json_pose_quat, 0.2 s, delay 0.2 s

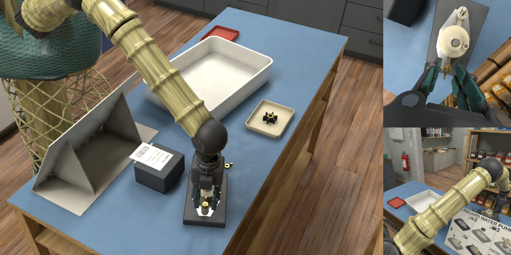R 737 -767 90, -1 1 -100, 100 2 -1, 34. Base. Camera 798 -1484 989, -11 74 -67, 99 14 0
{"arm": {"position": [0.737, -0.767, 0.090], "rotation": [0.005, -0.701, -0.713, 0.000], "gripper": 0.034}, "base": [0.000, 0.000, 0.000]}

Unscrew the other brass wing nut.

{"arm": {"position": [0.737, -0.767, 0.095], "rotation": [0.004, -0.825, -0.565, -0.001]}}
